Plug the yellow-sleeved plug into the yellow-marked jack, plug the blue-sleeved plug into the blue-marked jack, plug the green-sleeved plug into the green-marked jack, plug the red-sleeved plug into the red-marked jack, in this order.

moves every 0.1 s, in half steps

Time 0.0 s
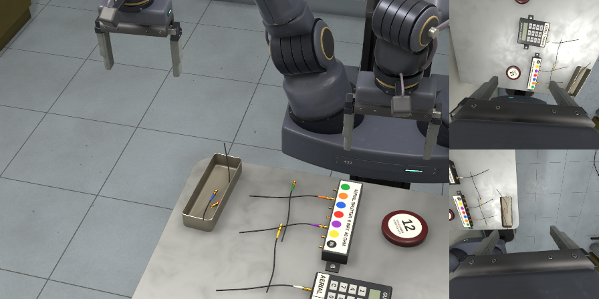C542 R459679512500600500403500522110e501640576 L556691469500600500402500522110e612644523

R504498502500500500460 L503498500
R513510498500500500460 L506498501
R527526490500502500460 L508500501
R547548479 L514500499
R564570469500502500460 L523498498
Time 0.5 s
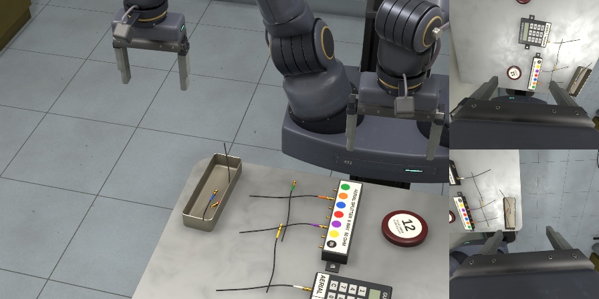C542 R464685510500600500403500523093e502639577 L558691469500600500402500522110e613644523

R578584464500504500460 L529498496
R581588461500504500460 L532498496
R582588463500504500460 L535498493
R584590462500504500463 L540498493
R581588461500504500500 L540500493
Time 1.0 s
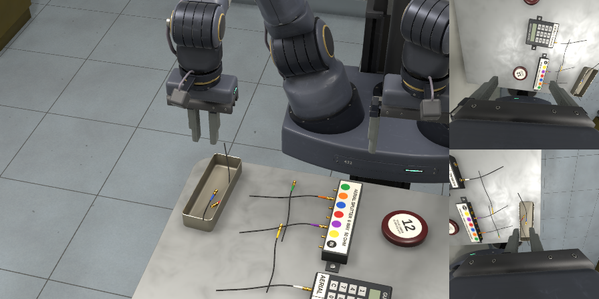C542 R487711498500600501404500527014e503639574 L567691467500600500402500522110e619642524

R581590461500504500500 L541498494
R581590461500504500500 L541498494
R579588463499504498500 L538498494
R579586463499504498500 L532500496
R579588463500504500500 L529498496
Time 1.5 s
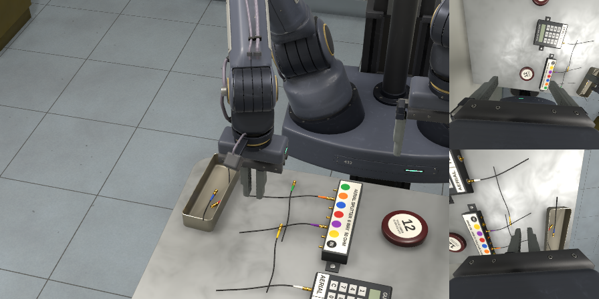C542 R507734488500600502405500531013e504642560 L576691465500600500403500522110e625641525

R567572469500504500500 L522498496
R549554478 L516500498
R527528490 L508498501
R512510496
hold
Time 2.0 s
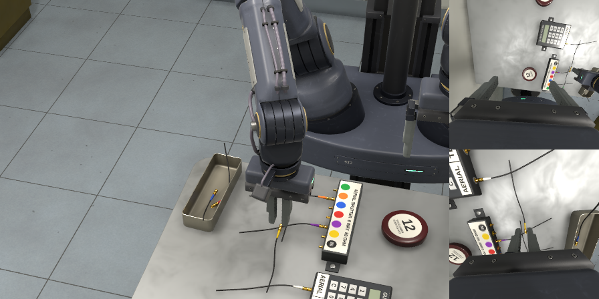C542 R516745483500600502405500532013e506645549 L579691464500600500402500522110e626641526

hold
hold
hold
R500498503
R500496503 L502498503
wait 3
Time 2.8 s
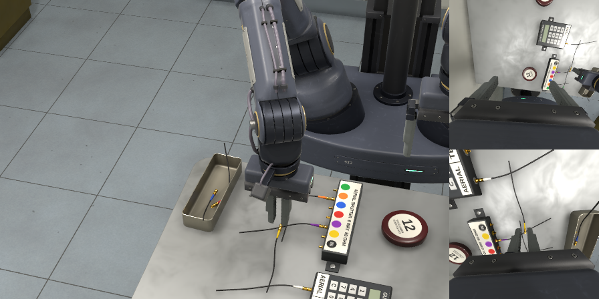C542 R516744483500600502405500532013e506645549 L579691464500600500402500522110e627641526

R500516503497500500500
R500534503494500502500
R498544504
R501542502
R501532502
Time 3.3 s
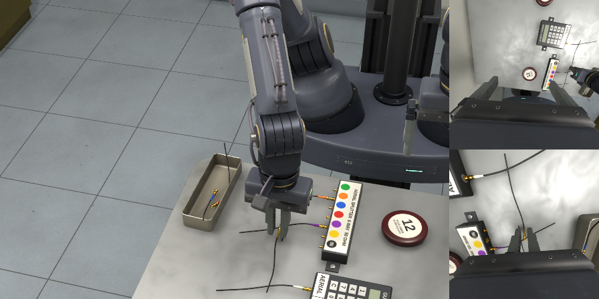C542 R516753484500600499405500532013e506646546 L579691464500600500402500522110e627641526

R501522502
R500510503
hold
hold
hold
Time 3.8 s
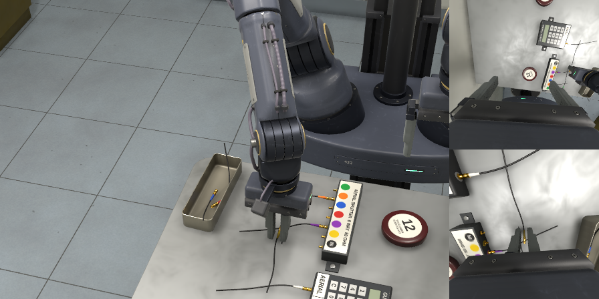C542 R516755484500600499405500532013e506647545 L579691464500600500402500522110e627641526

hold
hold
R501500502
hold
hold
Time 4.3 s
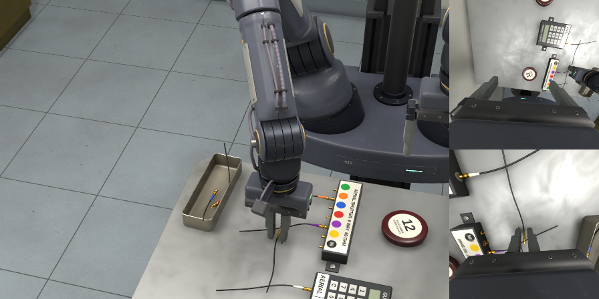C542 R516755484500600499405500532013e506647545 L579691464500600500402500522110e627641526

R501500502500500500487
hold
hold
hold
hold
hold
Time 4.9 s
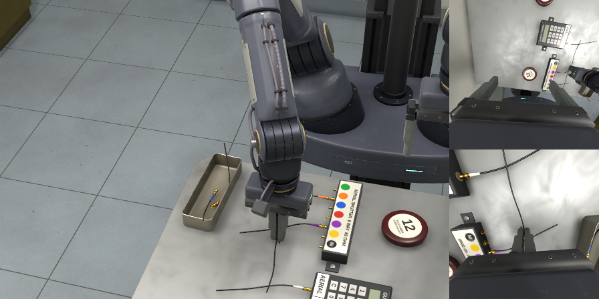C542 R516755484500600499405500532003e506647545 L579691464500600500402500522110e627641526

R500480503
R501456502498502501500
R504430499498512501500 L501498504
R508424501498526501500
R513444500497556502500
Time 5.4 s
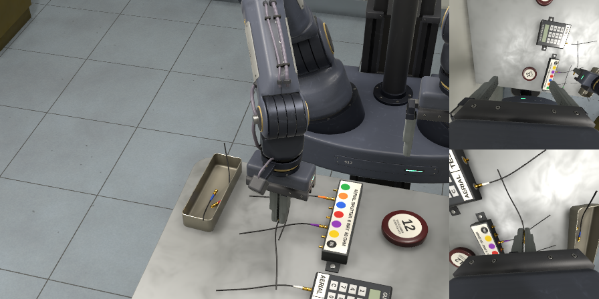C542 R517742484499600498410500544003e507644551 L579691464500600500402500522110e627641526

R518474501495582504500
R518494501495596504500
R520498503495598504500
R520500503496598505500
R520500503498598507500
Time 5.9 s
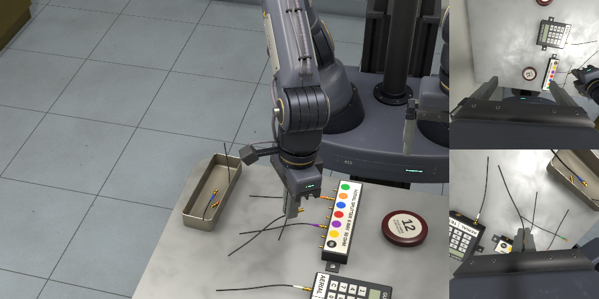C542 R521740484492600498475500597003e515641552 L579691464500600500402500522110e627641526

R520508503499596508500
R521520504500586507500
R518540504501558504500
R513554500498528501500
R512550499
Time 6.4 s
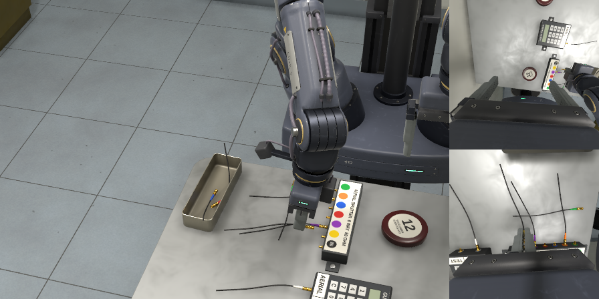C542 R526749484489599503528500596003e524643544 L579691464500600500402500522110e627641526

R514534499500502500500
R512516499
hold
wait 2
R501498502
R503496500
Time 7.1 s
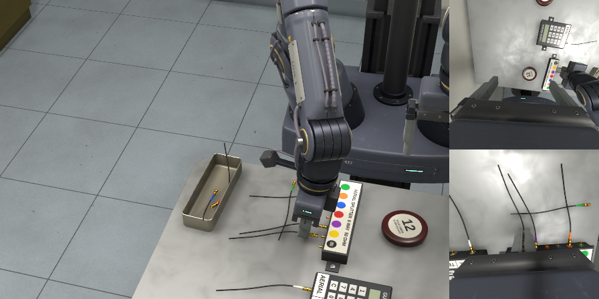C542 R527753483489599504528500596003e526644541 L579691464500600500402500522110e627641526

R504496499
R507498500
R507500500
R509500498
R512498499
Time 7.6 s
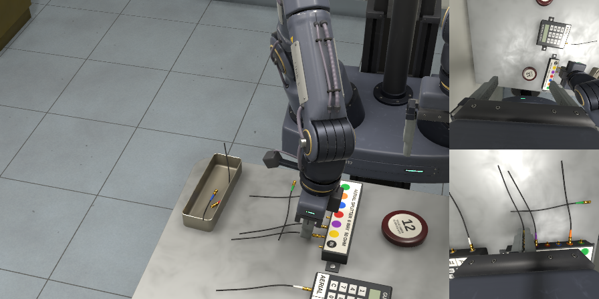C542 R529753483488599504528500596003e527645541 L579691464500600500402500522110e627641526

R516498498
R520498497
R524498495
R524498495
hold
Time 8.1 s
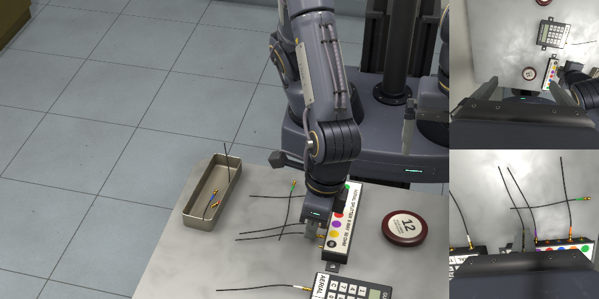C542 R530752482487599504528499596003e528645540 L578691464500600500402500522110e627641526

L503500500
hold
R516498498
R509498498
R503498500
R501498502
R498498501 L502498503
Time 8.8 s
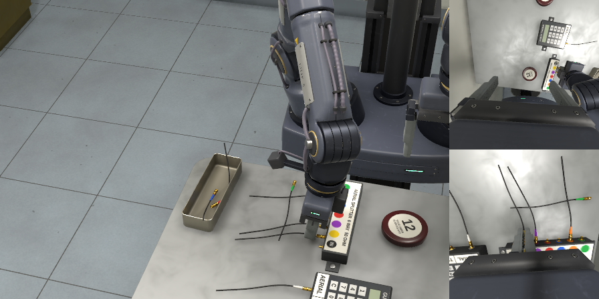C542 R530753482488599504528500596003e528645540 L579691464500600500402500522110e627641526

R498498501
hold
hold
R498498501500500500510
hold
hold
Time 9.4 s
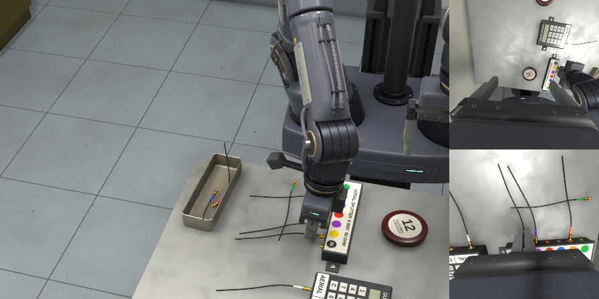C542 R530753482489599504528499596004e527645540 L579691464500600500402500522110e627641526

R497498502
hold
hold
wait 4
R502500503
hold
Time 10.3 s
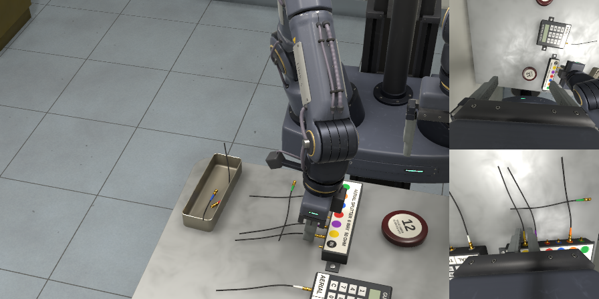C542 R530753482489599504528499596013e527645540 L579691464500600500402500522110e627641526

hold
R501498502
hold
R501494502
R500474503497500500500
R494452505497494500500
R470442520499470498500 L500498503
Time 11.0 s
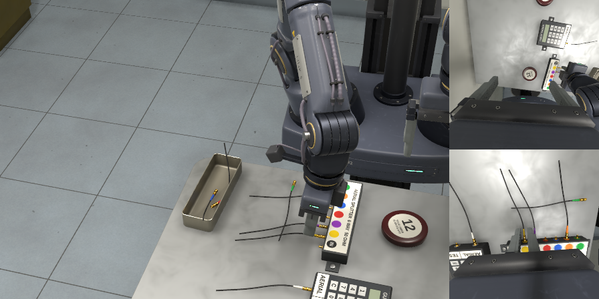C542 R530748483489599503526501596013e526643544 L579691464500600500402500522110e627640526

R442444539499442496500
R415464557501416492500
R403486564503402490500
R398498567503398490500
R402500566504400492500
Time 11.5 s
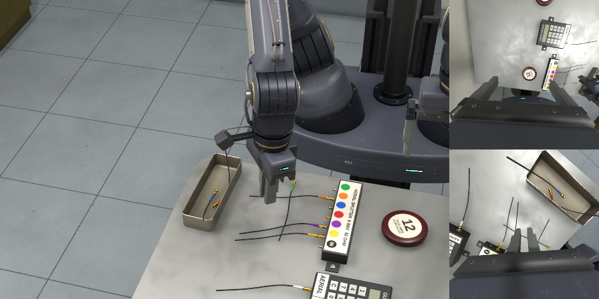C542 R509740496496600497456501590013e509639564 L579691464500600500402500522110e627641526

R405502567505402494500
R405504564506408495500
R421510555506430498500
R445512539503458500500
R473510520501480502500
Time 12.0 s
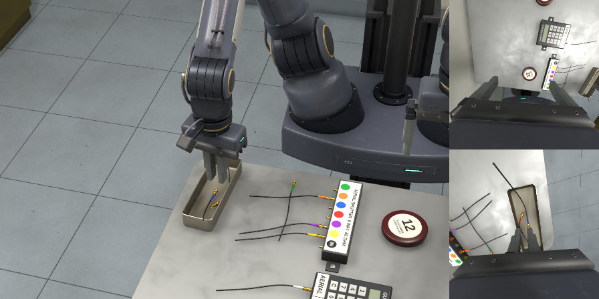C542 R487742511501600500409501542013e502639573 L579691464500600500402500522110e627641526

hold
hold
R503498500500500500500
R501498502
hold
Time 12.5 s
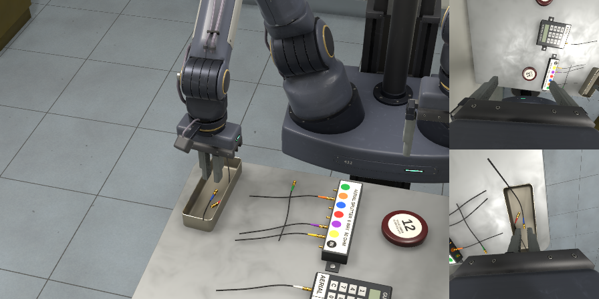C542 R486743511501600501408501539013e502639573 L579691464500600500402500522110e627641526

hold
R501514502
R503534500501500502500
R503544500
R501542502
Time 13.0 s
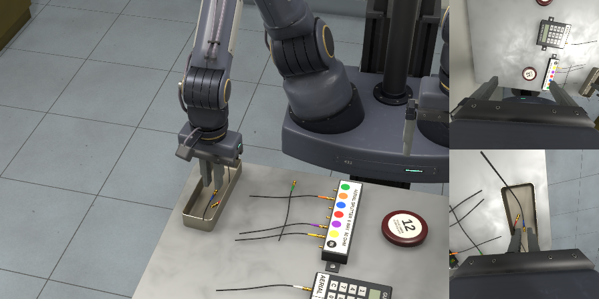C542 R486749511500600501408500539013e501640569 L579691464500600500402500522110e627641526

R497532500
R492520493
R489508486498500501500
R488504484
R492502489
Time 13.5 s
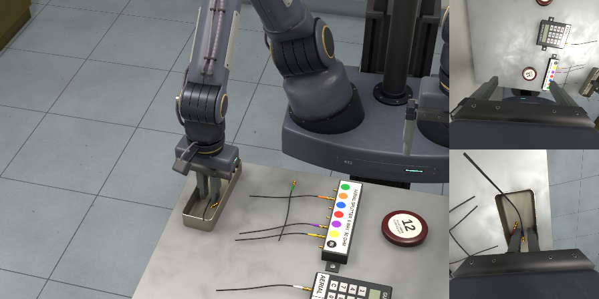C542 R484754509500600501408500539013e500642564 L579691464500600500402500522110e627641526

R498500497
hold
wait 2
R501500502500500500487
hold
hold
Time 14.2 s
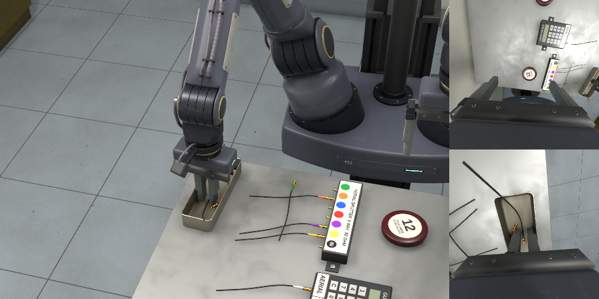C542 R483754508500600501408500539007e500642563 L579691464500600500402500522110e627641526

hold
hold
hold
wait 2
R503476500
R503450500499500498500
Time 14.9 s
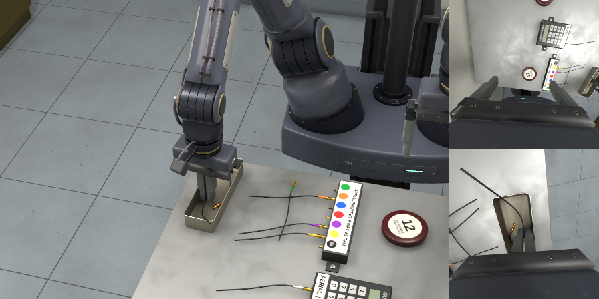C542 R483751508500600501408500539003e500642564 L579691464500600500402500522110e627641526

R503424500
R510416500500508500500
R542432496500536500500
R577458489498568501500
R600488487498590501500
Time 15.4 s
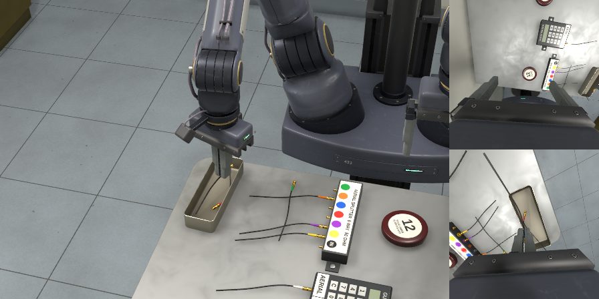C542 R494736506500600499425500567003e504639574 L579691464500600500402500522110e627641526

R609504485498598501500
R613512487498602501500
R614514489498602501500
R609520488498598501500
R603528487498592501500
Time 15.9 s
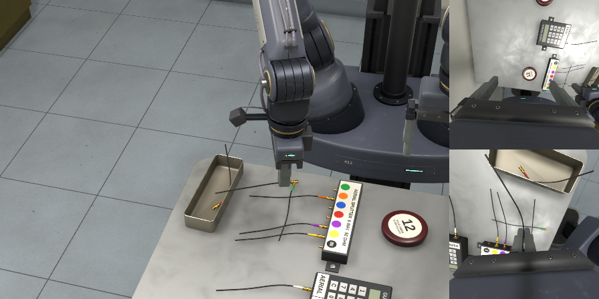C542 R522740503497600500504500600003e510638568 L579691464500600500402500522110e627641526

R578542491500568500500
R545554496500536500500
R523554498500514500500
R516542498
R512522499
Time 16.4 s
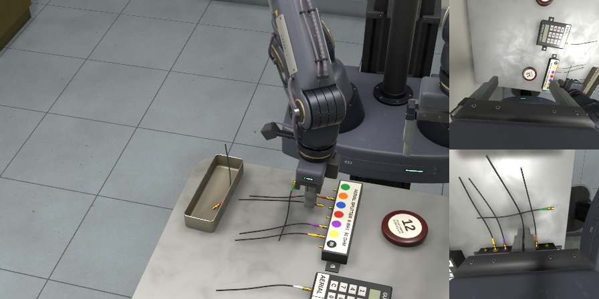C542 R532752501497600501528500596003e517639555 L579691464500600500402500522110e627641526

R506508501
hold
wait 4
R498498501
hold
hold
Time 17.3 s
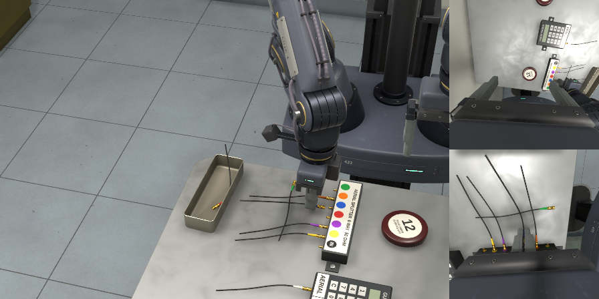C542 R532753501497600501528500596003e518639554 L579691464500600500402500522110e627641526

hold
R504498502499500498500
R506498501499502496500
R507498500
R507498500499500498500
R508498501
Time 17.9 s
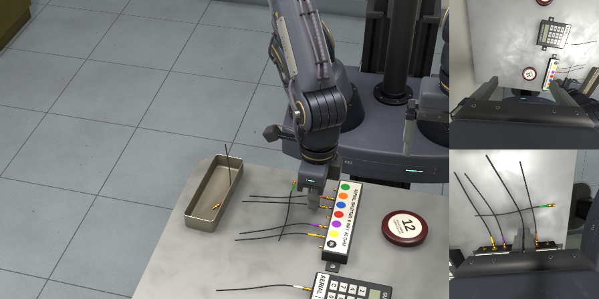C542 R534752501499600500529500596003e518639555 L579691464500600500402500522110e627641526

R508498501
R513498498
R518498497
R521498494
R525498494
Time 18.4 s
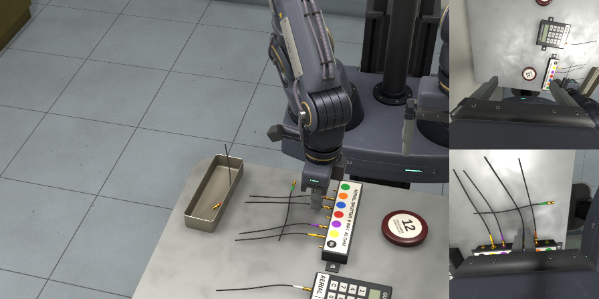C542 R535752500497600501529500596003e519639554 L578691464500600500402500522110e627641526

hold
hold
hold
hold
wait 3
R510498497
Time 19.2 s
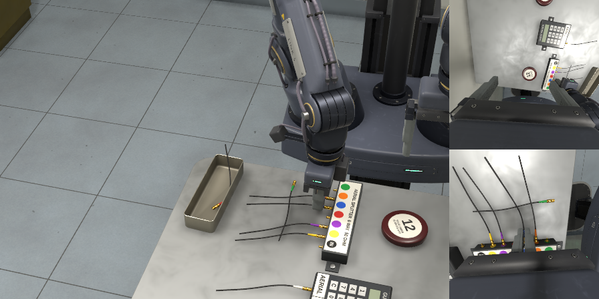C542 R536753500497600501529500596003e520640553 L579691464500600500402500522110e627641526

R504498499
R501498502
R498498501
hold
hold
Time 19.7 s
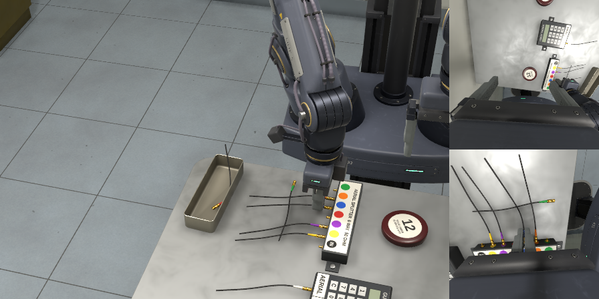C542 R536753500499600500529500596003e519640554 L579691464500600500402500522110e627641526

R500498500500500500510
L501498502
R498498501
hold
hold
L500500503
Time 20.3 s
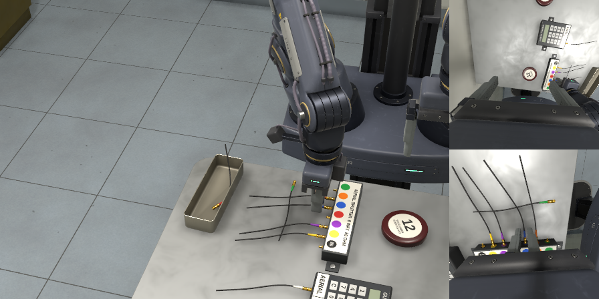C542 R535753500499600500529500596013e518640554 L579691464500600500402500522110e627641526

hold
hold
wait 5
R501476502
R500452503500494500500
R494438509498468501500
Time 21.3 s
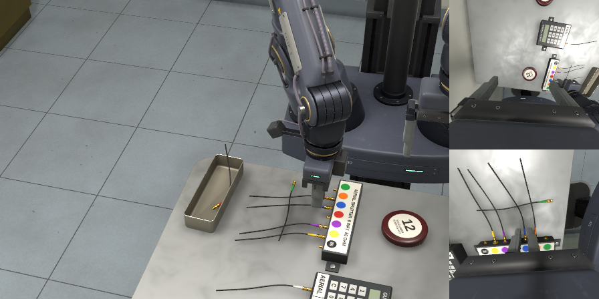C542 R535748500499600500527500596013e517639557 L579691464500600500402500522110e627641526

R489442516500438503500
R483464520501414504500
R481486524499400506500
R479498526499396506500
R479500528498392504500
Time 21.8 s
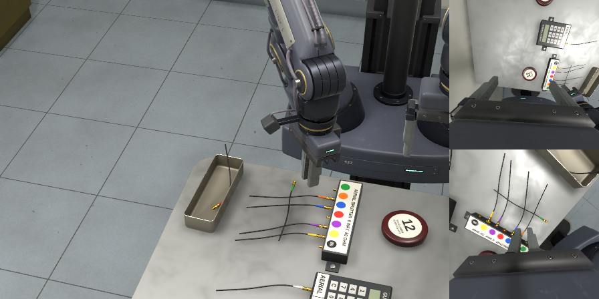C542 R531740505496600497454500589013e511637568 L579691464500600500402500522110e627641526

R477506530497396502500
R474514535497400502500
R475518534498420501500
R480518527498448501500
R490512517500472500500
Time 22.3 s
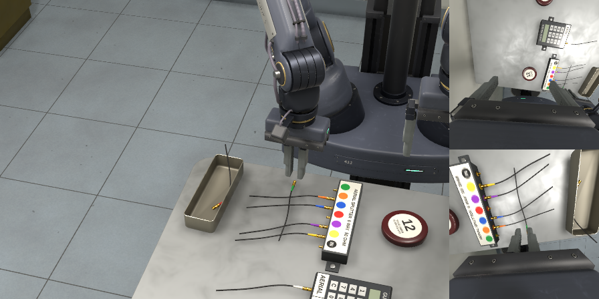C542 R525744513498600493405501533013e507637576 L579691464500600500402500522110e627641526

hold
hold
hold
R500516503500500503500
R498534501
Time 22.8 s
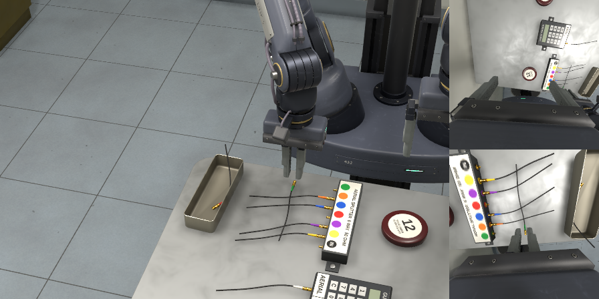C542 R524745513499600493404501528013e507637576 L579691464500600500402500522110e627641526

R498542501
R500542503
R501532502
R501522502
R501510502
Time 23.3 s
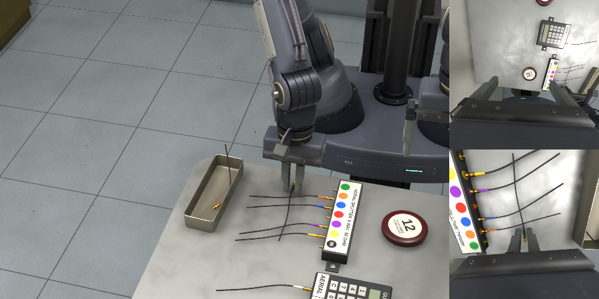C542 R524755513498600493404500528013e507638567 L579691464500600500402500522110e627641526

hold
hold
hold
R501498502500502500487
hold
hold
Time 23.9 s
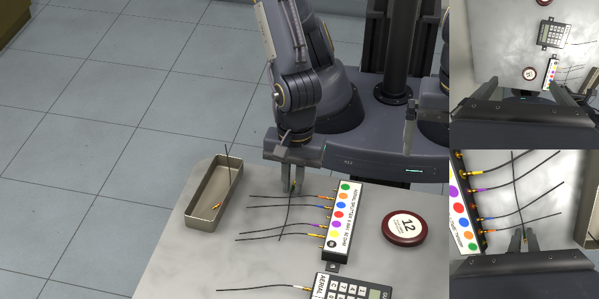C542 R524755514498600493404500529013e508638567 L579691464500600500402500522110e627641526

hold
hold
hold
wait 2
R501478502
R501454502
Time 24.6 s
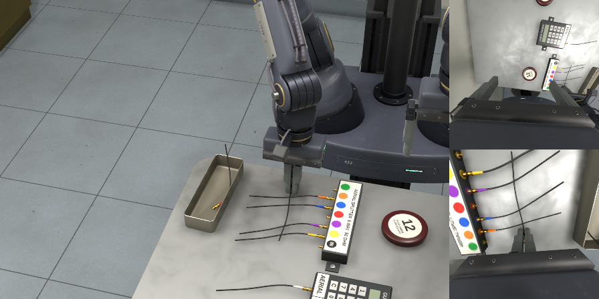C542 R524754514498600493404500529003e507638568 L579691464500600500402500522110e627641526

R503428500500512500500
R506424501500530500500
R511444502502558499500
R517476502503584498500
R521496502503598498500
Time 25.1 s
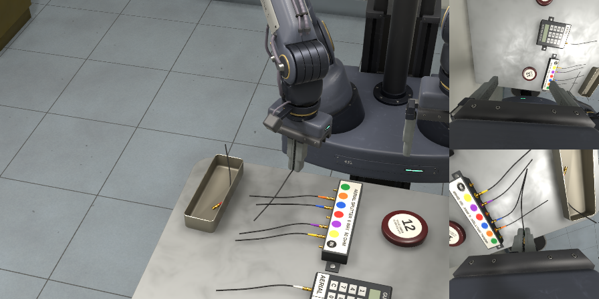C542 R526740514496600495422500563003e507637578 L579691464500600500402500522110e627641526

R521500502503602498500
R522498503502604499500
R522500503500600497500
R521510502499596496500
R520524500499588496500
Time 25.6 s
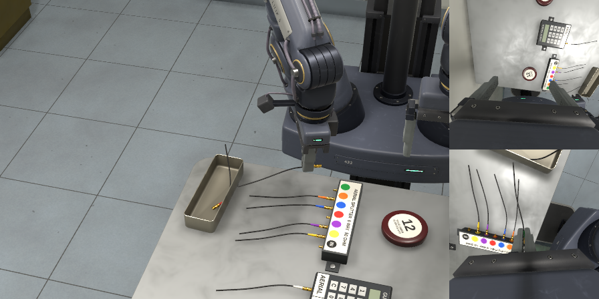C542 R532741514497600500501500600003e510637573 L579691464500600500402500522110e627641526

R518544501500558497500
R514554499499526498500
R513550498
R514536499500502500500
R510518500
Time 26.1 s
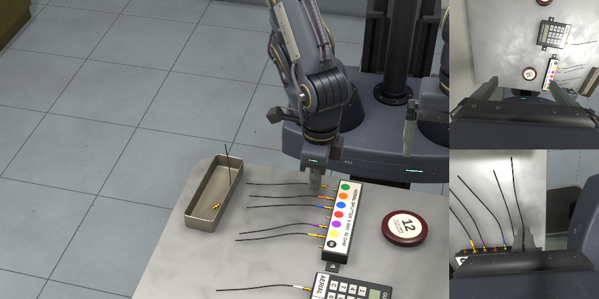C542 R536752513498600501528499596003e514638562 L579691464500600500402500522110e627641526

hold
hold
hold
R503498500499502498500
R506498501498502497500
R506498501
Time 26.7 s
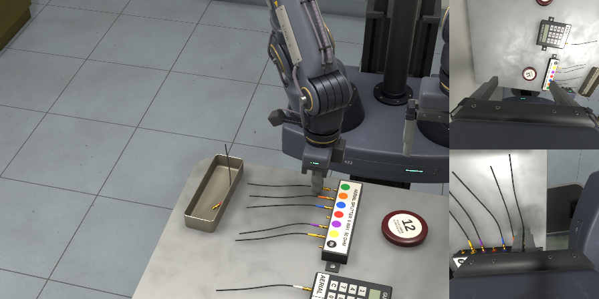C542 R536753513499600501529500596003e515638562 L579691464500600500402500522110e627641526

R507498500
R509498498
R510498500
R513498498
R518498497
